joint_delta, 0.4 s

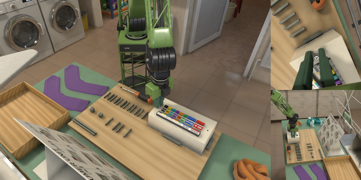R joints -9 38 105 1 37 -31, 827 122 93, 0 1 -100, -63 77 1, 14. Torso joints 581. Base. Camera 1437 62 720, -75 -5 -66, -4 100 -3

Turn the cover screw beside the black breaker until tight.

R499501497493501133500 B500500500
